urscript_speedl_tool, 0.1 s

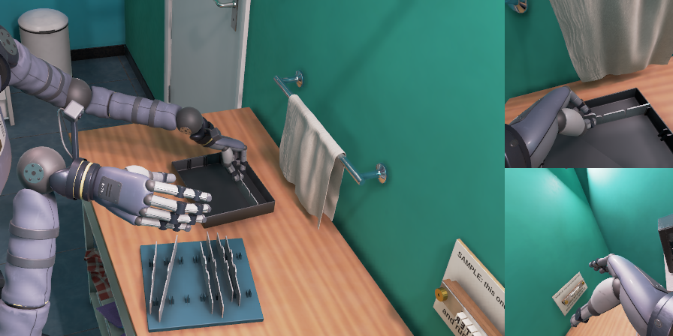R -48 691 858, 85 33 41, 51 -29 -81, 96, tips 15 -12 123, 21 106 124, 4 106 125, -13 107 122, -28 104 102. L 60 1181 1542, 25 93 -26, -82 7 -57, 0, tips 15 -41 124, 16 -53 125, 6 -45 63, -10 -43 56, -22 -42 51. Base. Camera 1227, 5 60 80, 100 -8 0

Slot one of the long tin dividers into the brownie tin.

speedl(in_tool([0.000, 0.000, 0.000, 0.00, 0.00, 0.00]), a=5) # right
rq_move(0) # right
set_thumb([0.000, 0.000, 0.000]) # right
set_index([0.000, 0.000, 0.000]) # right
set_middle([0.000, 0.000, 0.000]) # right
set_ring([0.000, 0.000, 0.000]) # right
set_little([0.000, 0.000, 0.000]) # right
speedl(in_tool([0.000, 0.000, 0.000, 0.00, 0.00, 0.00]), a=5) # left
rq_move(255) # left
set_thumb([-0.005, 0.035, 0.010]) # left
set_index([-0.005, -0.031, 0.010]) # left
set_middle([0.000, 0.000, 0.000]) # left
set_ring([0.000, 0.000, 0.000]) # left
set_little([0.000, 0.000, 0.000]) # left
set_base([0.000, 0.000, 0.00])
